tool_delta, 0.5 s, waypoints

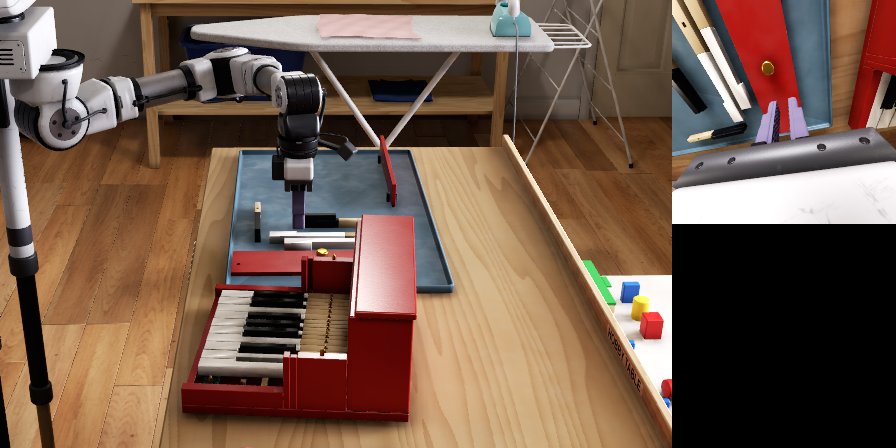R -54 741 1694, 0 100 0, 3 0 -100, 14. Base. Camera 843, 1 40 91, 100 -1 0

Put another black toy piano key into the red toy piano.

R525324540500499499500
